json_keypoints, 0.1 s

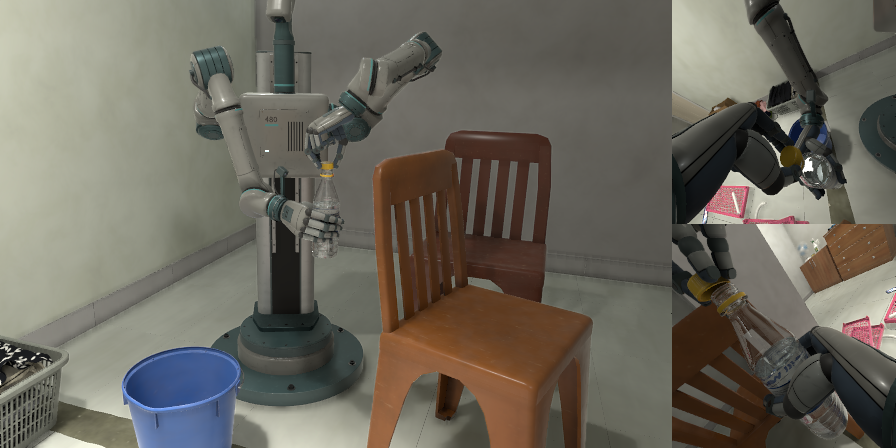R 480 123 638, -3 97 -25, 100 4 1, 38, tips 15 11 123, 21 67 122, 4 62 122, -13 66 119, -28 72 108. L 473 89 777, -4 0 -100, 0 100 0, 24, tips 15 -19 122, 23 -57 122, 7 -57 123, -8 -29 64, -17 -31 57. Camera 1704 4 960, -96 9 -26, 9 100 2
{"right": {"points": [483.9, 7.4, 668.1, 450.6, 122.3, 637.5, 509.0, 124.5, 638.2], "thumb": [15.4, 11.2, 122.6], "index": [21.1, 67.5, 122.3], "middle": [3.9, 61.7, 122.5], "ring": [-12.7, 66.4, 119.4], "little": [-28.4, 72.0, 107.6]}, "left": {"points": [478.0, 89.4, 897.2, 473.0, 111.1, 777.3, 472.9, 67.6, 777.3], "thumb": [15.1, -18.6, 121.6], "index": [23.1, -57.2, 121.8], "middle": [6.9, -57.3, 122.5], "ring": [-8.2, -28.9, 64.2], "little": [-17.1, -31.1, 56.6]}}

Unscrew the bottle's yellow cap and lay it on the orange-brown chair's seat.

{"right": {"points": [484.0, 7.4, 669.9, 457.9, 122.5, 639.2, 501.1, 124.3, 639.4], "thumb": [15.2, 15.1, 122.2], "index": [20.9, 62.5, 121.7], "middle": [4.1, 58.1, 120.6], "ring": [-12.4, 62.6, 118.5], "little": [-28.0, 69.7, 107.6]}, "left": {"points": [476.8, 88.6, 900.5, 473.2, 103.1, 780.5, 473.1, 74.7, 780.5], "thumb": [18.9, -46.1, 112.7], "index": [21.6, -49.5, 119.6], "middle": [5.2, -42.5, 115.1], "ring": [-8.7, -29.3, 62.8], "little": [-16.3, -31.1, 57.5]}}
